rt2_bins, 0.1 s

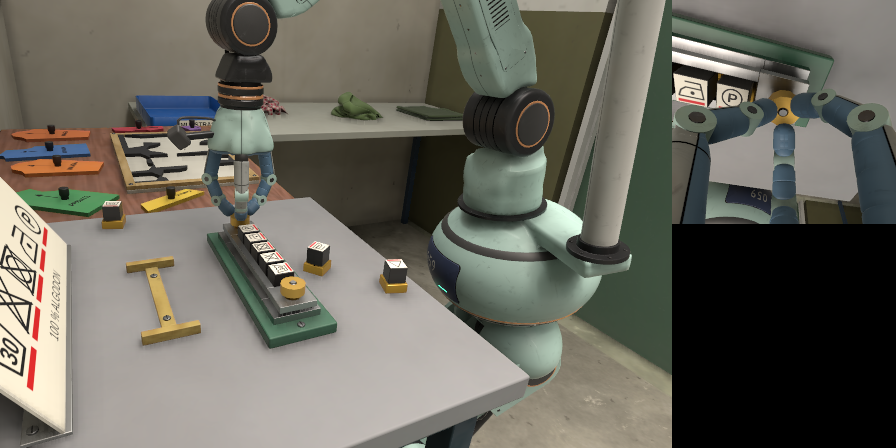R 441 132 64, 0 0 -100, 2 -100 0, 15, tips 0 -15 143, 16 5 144, -12 7 144. Base. Camera 443 774 323, -20 -90 -39, -98 19 8

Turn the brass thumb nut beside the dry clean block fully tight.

0 128 128 128 128 128 83 225 128 128 128 128 128 128 128 128 128 128 128 128
